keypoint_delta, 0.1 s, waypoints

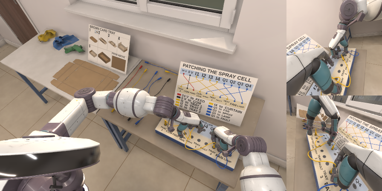R 242 1004 427, -18 98 -1, -21 -3 98, 0, tips 24 45 133, 28 65 136, 9 56 78. L 116 938 467, 3 99 -14, -98 0 -22, 49, tips 21 -11 153, 22 -106 155, 9 -55 93. Base. Camera 1084, -11 78 62, 99 14 0

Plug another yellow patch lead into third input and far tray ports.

R487514498527502504527503504t501504498i501496498m500500500 L501500499493500501502501503t500500500i500501500m500500499 B499500500
